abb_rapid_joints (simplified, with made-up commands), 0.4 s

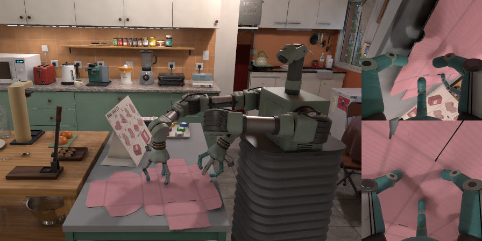R joints 86 13 -99 67 -118 95 25, 586 -66 18, 0 0 -100, -100 0 0, 81, tips 0 -49 146, 42 24 147, -42 24 147. L joints 95 -4 -114 126 -157 107 161, 380 -44 36, 51 0 -86, 44 86 26, 47, tips 0 30 133, 31 -17 135, -26 -15 132. Torso joints 390. Base. Camera 719 1150 693, -18 -93 -31, -98 18 2
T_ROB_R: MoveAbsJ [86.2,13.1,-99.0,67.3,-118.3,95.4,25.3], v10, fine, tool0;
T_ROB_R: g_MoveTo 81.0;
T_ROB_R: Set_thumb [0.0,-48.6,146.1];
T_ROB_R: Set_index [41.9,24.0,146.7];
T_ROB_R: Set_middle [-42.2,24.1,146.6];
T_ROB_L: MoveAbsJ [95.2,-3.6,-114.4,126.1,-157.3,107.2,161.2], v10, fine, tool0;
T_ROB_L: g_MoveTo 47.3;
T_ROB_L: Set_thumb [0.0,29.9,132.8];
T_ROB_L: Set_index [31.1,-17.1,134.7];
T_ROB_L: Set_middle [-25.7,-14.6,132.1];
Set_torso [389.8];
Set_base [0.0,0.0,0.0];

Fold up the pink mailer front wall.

T_ROB_R: MoveAbsJ [85.2,13.5,-99.0,67.7,-118.9,94.3,26.0], v20, fine, tool0;
T_ROB_R: g_MoveTo 82.4;
T_ROB_R: Set_thumb [0.0,-48.3,146.1];
T_ROB_R: Set_index [42.9,27.0,147.7];
T_ROB_R: Set_middle [-41.4,26.1,147.2];
T_ROB_L: MoveAbsJ [95.4,-3.4,-114.4,125.6,-157.6,107.0,161.0], v10, fine, tool0;
T_ROB_L: g_MoveTo 29.2;
T_ROB_L: Set_thumb [0.0,29.7,132.6];
T_ROB_L: Set_index [14.6,-8.9,126.3];
T_ROB_L: Set_middle [-25.5,-15.2,132.4];
